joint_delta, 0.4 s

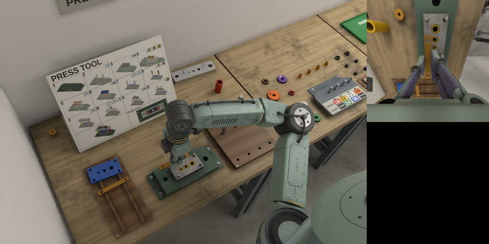R joints 57 106 -71 116 113 -99 -18, 629 30 958, 1 0 -100, -99 16 -1, 13. Torso joints 602. Base. Camera 250 397 1931, 40 -41 -82, -65 -76 6

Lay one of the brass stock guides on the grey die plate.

R556474495519480492446487
